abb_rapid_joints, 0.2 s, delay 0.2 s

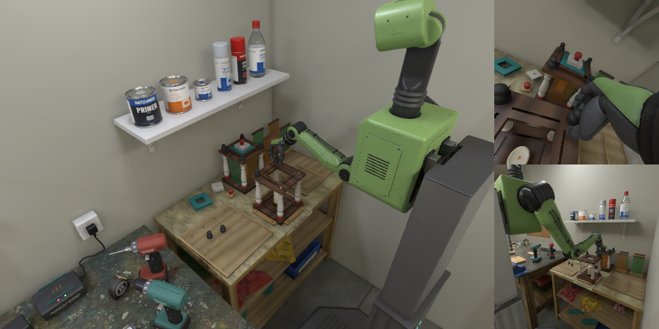R joints 26 1 82 -70 9, 635 -163 227, 2 7 -100, 99 -13 1, 40, tips 15 18 124, 24 74 125, 7 73 125, -10 39 62. Torso joints 869. Base. Camera -215 698 1067, 63 -51 -58, -65 -76 -5
MoveAbsJ [26.1,1.2,81.8,-70.1,8.6], vmax, fine, tool0;
g_MoveTo 40.3;
Set_thumb [14.6,18.3,123.9];
Set_index [23.7,74.2,125.3];
Set_middle [6.6,73.1,124.7];
Set_ring [-9.7,38.6,61.8];
Set_torso [868.7];
Set_base [0.0,0.0,0.0];

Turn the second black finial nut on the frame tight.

MoveAbsJ [28.1,0.7,80.4,-72.5,0.1], vmax, fine, tool0;
g_MoveTo 41.2;
Set_thumb [15.3,18.5,124.1];
Set_index [23.9,74.8,125.5];
Set_middle [6.5,74.3,124.7];
Set_ring [-9.7,39.9,65.3];
